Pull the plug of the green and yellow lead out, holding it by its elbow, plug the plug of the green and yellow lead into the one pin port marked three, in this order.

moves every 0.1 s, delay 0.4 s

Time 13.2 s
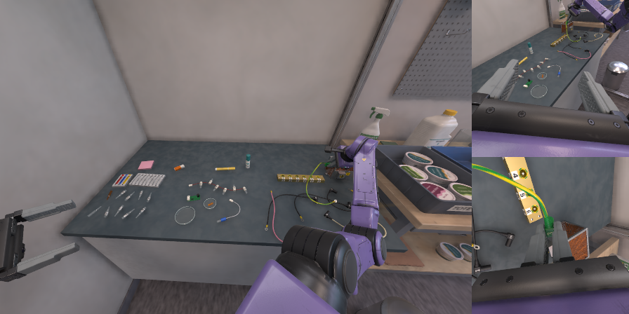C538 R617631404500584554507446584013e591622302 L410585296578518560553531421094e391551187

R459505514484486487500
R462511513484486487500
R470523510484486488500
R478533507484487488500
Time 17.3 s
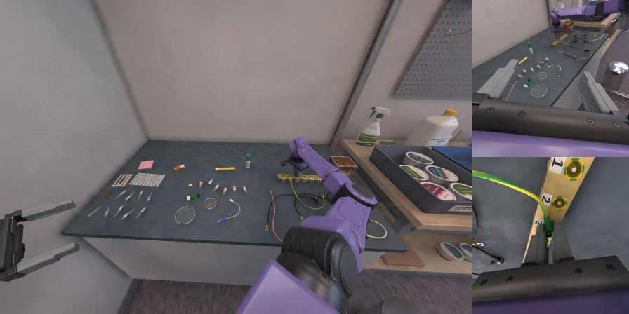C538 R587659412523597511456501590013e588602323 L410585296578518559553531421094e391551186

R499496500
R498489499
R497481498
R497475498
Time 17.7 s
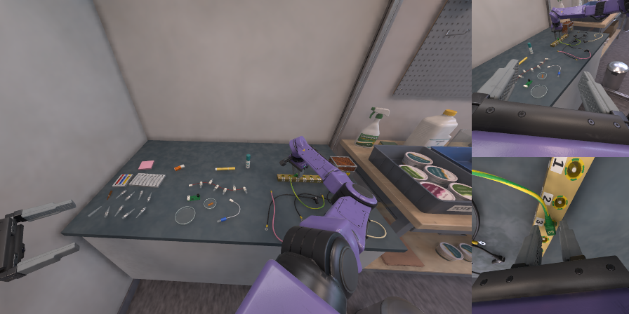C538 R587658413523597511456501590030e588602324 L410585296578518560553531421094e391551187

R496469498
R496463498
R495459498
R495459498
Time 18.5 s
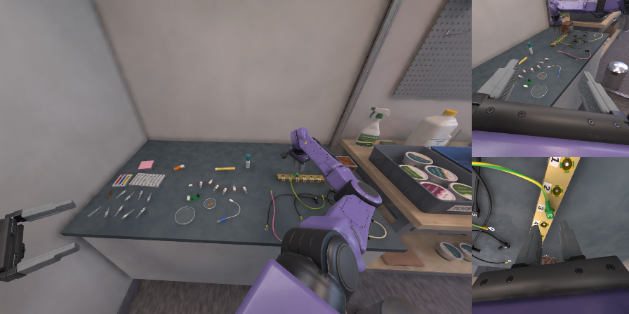C538 R585644412523597511456500590030e589598324 L410585296578518559553531421094e391551187

hold
hold
R500500500
hold
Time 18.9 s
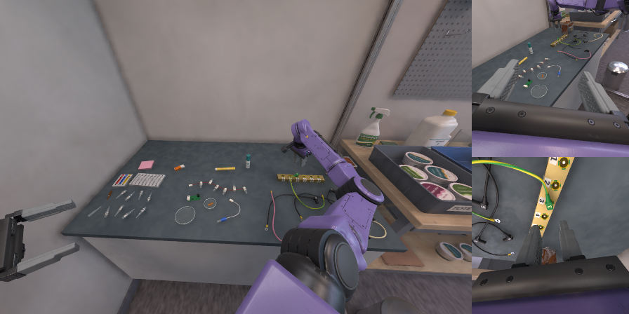C538 R584636411523597511456501590030e589596324 L410585296578518559553531421094e391551187

hold
hold
hold
hold
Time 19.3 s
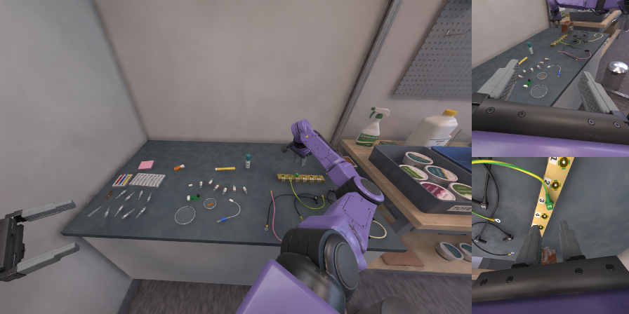C538 R584636411523597511456501590030e589596324 L410585296578518559553531421094e391551187

hold
hold
hold
hold
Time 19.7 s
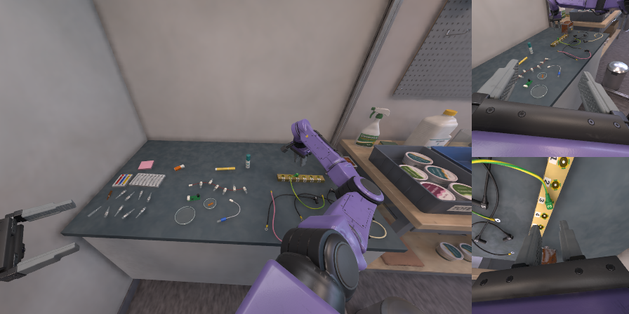C538 R584636411523597511456501590030e589596324 L410585296578518560553531421094e391551187

done
